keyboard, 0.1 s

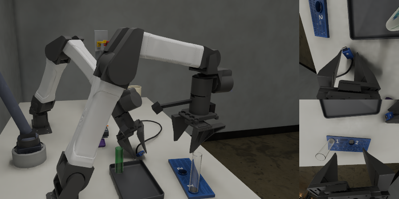R 112 312 656, 0 100 3, -48 -3 88, 75. L -18 409 768, 51 86 -8, -86 51 -3, 41. Camera 432, 1 27 96, 100 -4 0

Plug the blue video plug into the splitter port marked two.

L> f1 x6
